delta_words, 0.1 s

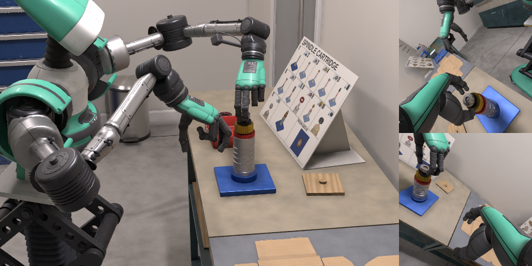R -8 656 1390, 0 100 0, 100 0 8, 67, tips 15 6 125, 24 87 126, 6 87 126, -10 40 66, -21 39 60. L 102 666 1615, 1 100 -1, 20 0 98, 42, tips 16 -18 124, 24 -76 125, 6 -75 125, -10 -41 60, -21 -40 55. Camera 875, -1 41 91, 100 2 0

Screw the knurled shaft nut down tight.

R right 0 open 1t500500500i500500500m500499500r500500500l500500500 L right 0 ccw 8 open 1t500500500i500500500m500500500r500500503l500500502
